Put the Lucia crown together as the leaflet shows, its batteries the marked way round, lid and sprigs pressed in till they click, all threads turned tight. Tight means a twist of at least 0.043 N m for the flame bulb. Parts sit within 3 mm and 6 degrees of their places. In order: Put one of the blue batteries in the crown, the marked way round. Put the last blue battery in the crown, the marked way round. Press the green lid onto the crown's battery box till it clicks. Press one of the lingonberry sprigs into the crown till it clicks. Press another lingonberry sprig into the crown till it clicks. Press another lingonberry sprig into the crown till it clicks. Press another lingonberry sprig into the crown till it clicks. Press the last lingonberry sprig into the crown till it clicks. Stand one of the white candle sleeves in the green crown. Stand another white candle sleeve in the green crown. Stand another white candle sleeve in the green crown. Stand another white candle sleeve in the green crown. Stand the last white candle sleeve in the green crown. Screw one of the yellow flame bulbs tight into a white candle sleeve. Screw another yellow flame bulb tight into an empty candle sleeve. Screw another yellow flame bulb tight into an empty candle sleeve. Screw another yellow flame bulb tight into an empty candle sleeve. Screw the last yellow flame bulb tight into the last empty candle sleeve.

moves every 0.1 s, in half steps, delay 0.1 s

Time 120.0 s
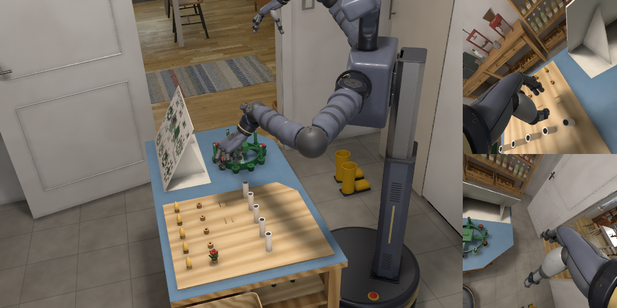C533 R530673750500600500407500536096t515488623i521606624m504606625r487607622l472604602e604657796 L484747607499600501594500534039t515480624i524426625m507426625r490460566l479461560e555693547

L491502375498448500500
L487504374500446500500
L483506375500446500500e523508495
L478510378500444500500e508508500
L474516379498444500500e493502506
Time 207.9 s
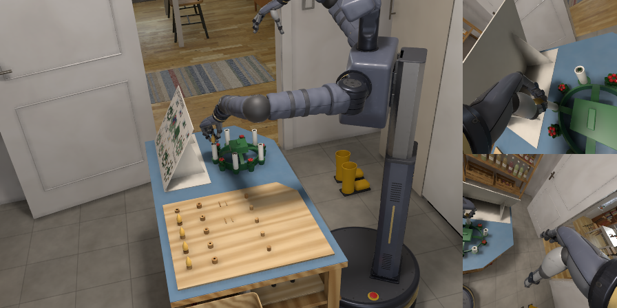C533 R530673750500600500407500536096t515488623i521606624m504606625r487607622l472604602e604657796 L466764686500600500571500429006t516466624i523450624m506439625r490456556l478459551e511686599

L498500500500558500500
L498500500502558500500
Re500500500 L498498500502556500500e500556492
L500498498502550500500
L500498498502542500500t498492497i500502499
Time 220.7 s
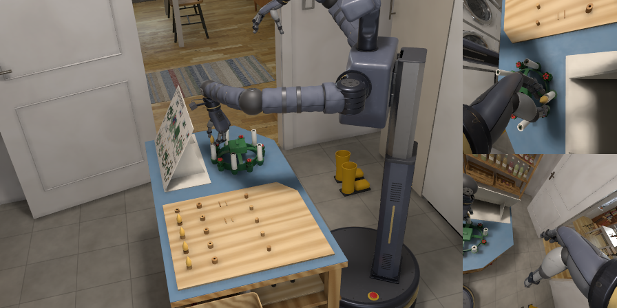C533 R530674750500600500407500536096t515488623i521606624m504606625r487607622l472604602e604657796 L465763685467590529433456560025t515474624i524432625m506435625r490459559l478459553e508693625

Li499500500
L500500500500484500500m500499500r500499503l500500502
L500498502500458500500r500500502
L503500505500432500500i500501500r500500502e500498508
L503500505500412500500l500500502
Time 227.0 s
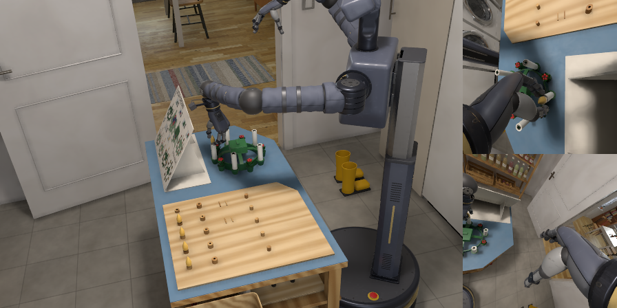C533 R530673750500600500407500536096t515488623i521606624m504606625r487607622l472604602e604657796 L464763685467590529433456560026t516474625i524434625m506432625r490458559l478460554e508693626

L500500500500496500500
L502500502500476500500r500500502l501501503
L503500503500450500500
L501500506500422500500t499500500r500500502
L501500506500406500500r500500502l500500501e501502506
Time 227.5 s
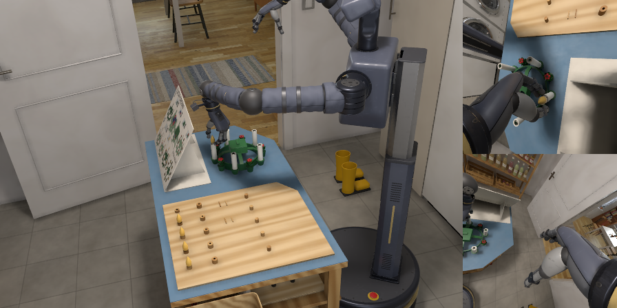C533 R530673750500600500407500536096t515488623i521606624m504606625r487607622l472604602e604657796 L464763685461590519420456540027t516474625i524433625m507432625r490459563l479462558e508694627

L501500506500400502500r500500502l500499501
L499498506500398502500
L497500505502396500500r500501501e501500494
L497500505502396500500r500501501
L495498505500398500500
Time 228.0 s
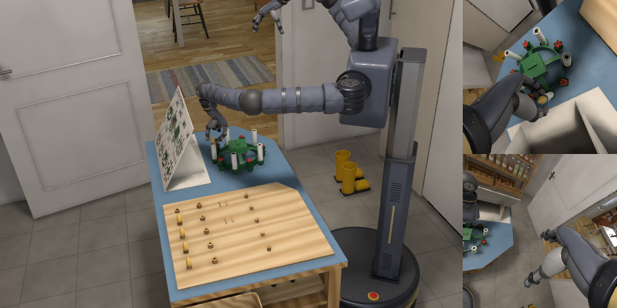C533 R530674750500600500407500536096t515488623i521606624m504606625r487607622l472604602e604657796 L464763685461590479421456457027t515474625i524433625m506432625r490460565l479461559e508694627

L495500505500398500500e500490490
L495500503500398502500
L495500503500398502500
L494500501502396500500
L492498500502396500500e501482484
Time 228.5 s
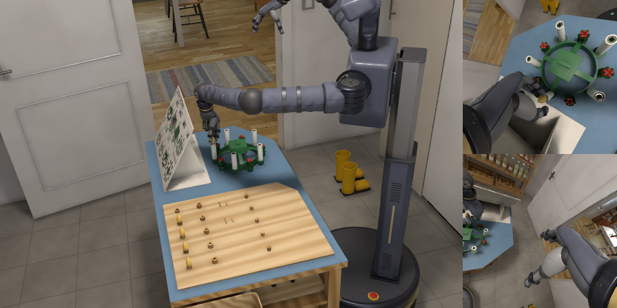C533 R530674750500600500407500536096t515488623i521606624m504606625r487607622l472604602e604657796 L464763685495590456490456411027t515474625i524433625m506432625r490460566l479461559e508693624

L493500497500398500500e502476483
L495500497500402502500
L496500499500422502500
L498498498500448500500
L500500500500474500500
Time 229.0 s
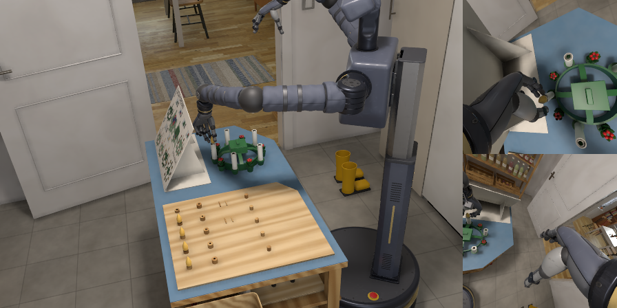C533 R530674750500600500407500536096t515488623i521606624m504606625r487607622l472604602e604657796 L463763685527590466557457430027t515474625i524433625m506432625r490460566l479461559e508689621

L500500500
hold
hold
Lt500494500i500503501m500505500
hold
Lt500494500i500504500m500505500
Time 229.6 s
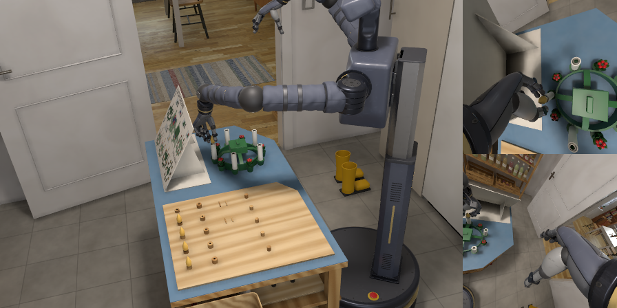C533 R530673750500600500407500536096t515488623i521606624m504606625r487607622l472604602e604657796 L464763685530590469565457437020t515470625i524435626m506435625r490460566l479461559e508688621

Lt500495500i500506500m500505500
Lt500495500i500506500m500505500
Lt500500499i500501500m500506500
Lt501496499i499503499m500502499
Lt501490497i499505498m500503498r500499498l500500499
Lt501488497r500500497l501500497
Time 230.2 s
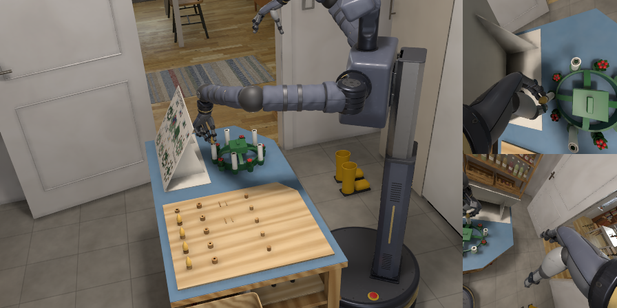C533 R530674750500600500407500536096t515488623i521606624m504606625r487607622l472604602e604657796 L463763685530590469565457437014t515468625i524439626m507440626r490460566l479461559e508688621

hold
L500500500500512500500i499505498m499505498r500500497
L500500502500532500500r500500497l501500498e499502506
L503500503500558500500t501489497i499506498l500500498
L505498503500582500500r500500497l500500498
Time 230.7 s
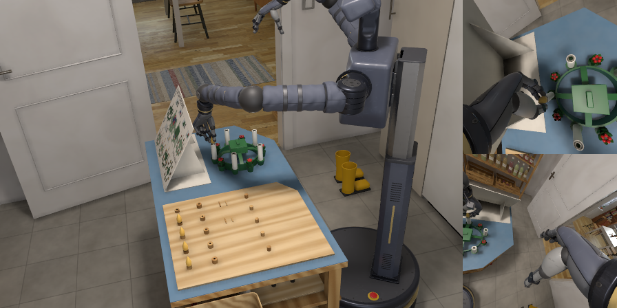C533 R530674750500600500407500536096t515488623i521606624m504606625r487607622l472604602e604657796 L464763685522590463548457423013t515467625i524439625m506440625r490460561l479461555e508689621

L507500503500598498500l500500498e501516514
L508500500500602498500r500499497l500499498
L510500500500602500500t501488497l500499498
L510500498500604500500t501488496
L507500496500604500500r499499498l500499499e501508514
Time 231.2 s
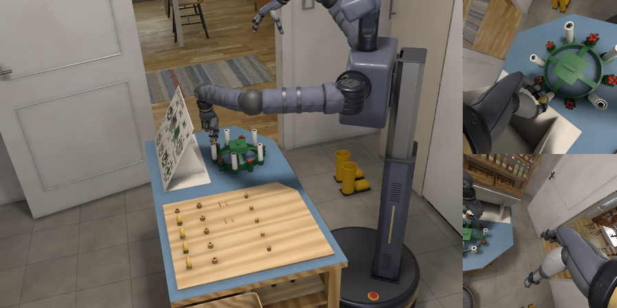C533 R530674750500600500407500536096t515488623i521606624m504606625r487607622l472604602e604657796 L464763685483590460466457417013t515467625i524439625m506440625r491459558l479460552e508694625

L505500495498602500500l500499499e501500516
L505500493498602500500i499507498m500505497
L505500493500604500500t500488496m500506497r500498499l500499499
L503500493500604500500t500487496e499500506
L500498492498602500500
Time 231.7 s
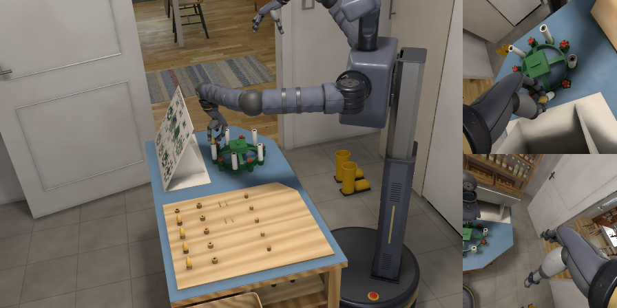C533 R530673750500600500407500536096t515488623i521606624m504606625r487607622l472604602e604657796 L464763685457590492412456481012t515467624i524439625m506440625r490457556l478458551e508695627

L500498492498602500500
L498500492500602500500m500507497e498492498
L497500495500592500500
L497498495498570500500
L500498498498544500500t500493498i499504499m500504499
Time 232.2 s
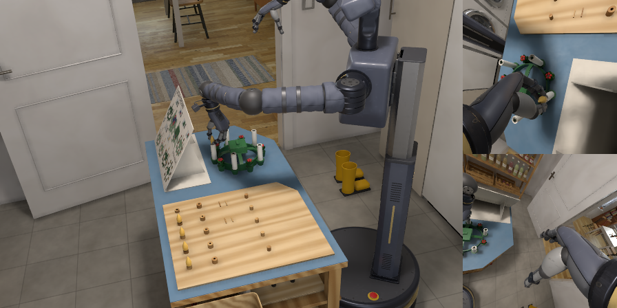C533 R530674750500600500407500536096t515488623i521606624m504606625r487607622l472604602e604657796 L464763685465590526428456554012t515466624i524439625m506439625r490457556l478458551e508693626

L500500500500520500500t500499500i500499500m499500500
Lt500502500i500498500m500498500
Lt500503500i500497500m500497500
Lt500504500i500497500m500496500
Lt500505500i500495500m500495500r500501502l500501501
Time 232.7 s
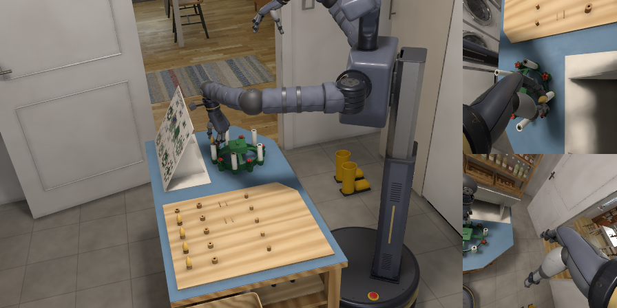C533 R530674750500600500407500536096t515488623i521606624m504606625r487607622l472604602e604657796 L464763685467590529433456560019t514470624i524436626m506436625r490457556l478458551e508693625

Lr500504503l501503503
Li499498500r500501505l500501504
Lm501499500r500501504l500501503
Lr500498505l501501506
L500498500500486500500r500501505
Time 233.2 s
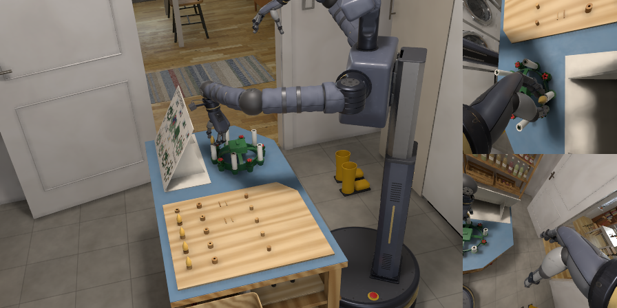C533 R530674750500600500407500536096t515488623i521606624m504606625r487607622l472604602e604657796 L464763685467590529433456560026t514473624i524432626m506433625r490459561l478460555e508693625

L502498502500462500500r500501504
L503500503500434500500e500500508
L501500506500412500500r500500501
L500498508500402500500
L499500506500398500500e501500504
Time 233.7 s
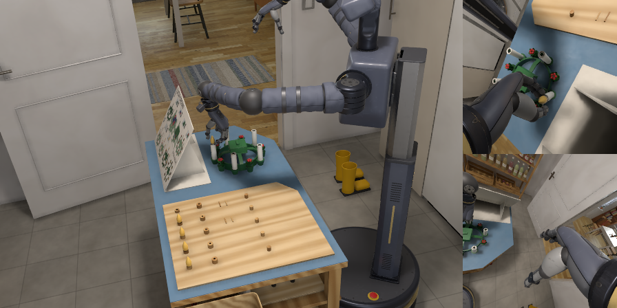C533 R530674750500600500407500536096t515488623i521606624m504606625r487607622l472604602e604657796 L464763685456590504410456508026t514473624i523432626m507433625r490460566l479461559e508695627

L499500506500398502500
L499500506500398502500
L497500505502398500500
L495498505502398500500e499494488
L495500503500396500500
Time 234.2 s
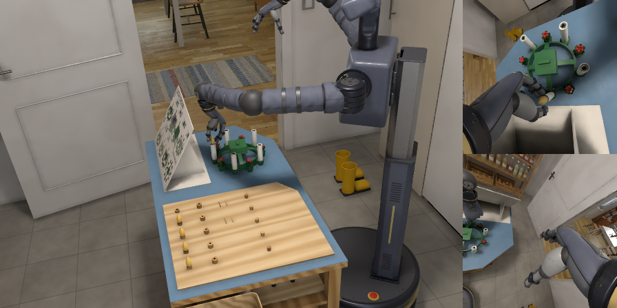C533 R530674750500600500407500536096t515488623i521606624m504606625r487607622l472604602e604657796 L464763685472590466442456431026t514473624i523432626m507433625r490460566l479461559e508694626

L492500502500396502500
Re500500500 L492500502502398502500e500486482
L494500501502398500500e499482486
L494498499500398500500
L493498497500398500500
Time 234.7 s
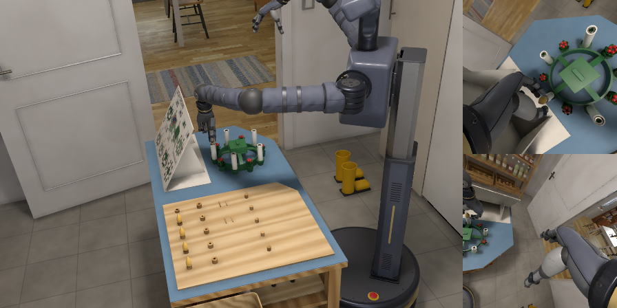C533 R530673750500600500407500536096t515488623i521606624m504606625r487607622l472604602e604657796 L464763685512590458524456413026t514473624i523432626m507432625r490460566l479461559e508691623

L495500497500410502500e501478487
L498500498500434502500
L498498498500462500500
hold
L500500500500496500500
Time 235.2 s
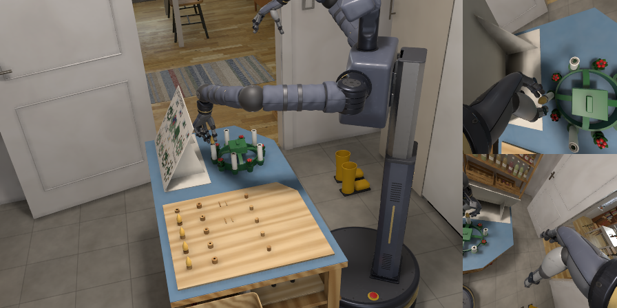C533 R530673750500600500407500536096t515488623i521606624m504606625r487607622l472604602e604657796 L463763685531590469564457437026t514473624i523432626m507432625r490460566l479461559e508688621

hold
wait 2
Lt501495500i500506500m500505500
hold
Lt500495500i500506500m500505500
Lt500495500i500506500m500506500
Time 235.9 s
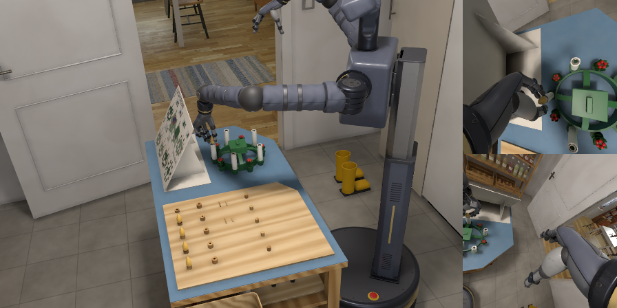C533 R530674750500600500407500536096t515488623i521606624m504606625r487607622l472604602e604657796 L463763685531590469565457437018t515469624i524437626m507437626r490460566l479461559e508688621

Lt500498500i500506500m500506500
Li500502499m500501499
Lt501493498i499503498m499502498r500500499
Lt501487496i499504498m499503497r500500497l500500498
Lt501485495i499505498m500505498l501500497
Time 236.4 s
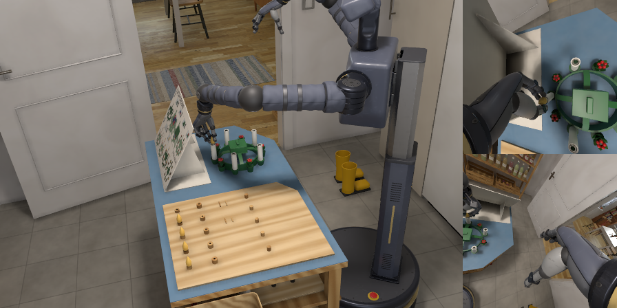C533 R530674750500600500407500536096t515488623i521606624m504606625r487607622l472604602e604657796 L463763685531590469565457437014t515469625i524440625m506439625r490460566l479461559e508688621

Lt501487496r500500497
L500500502500512500500t501487496i499506498m500507498r500500497l501499497
L503500503500532500500
L505500503500558500500r500500497l500500498
L507500503500584498500r500500497l500500498e500514510
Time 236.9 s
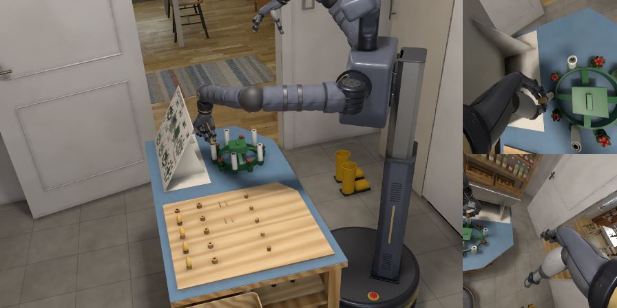C533 R530674750500600500407500536096t515488623i521606624m504606625r487607622l472604602e604657796 L464763685525590465553457427012t515467624i524440625m506439626r490460561l479460555e508690621

L507500503500598498500
L509500502500602500500
L508500500500604500500r500499498l500499498e499514516
L508500498500604500500e498508521
L507500496498602500500e500508518
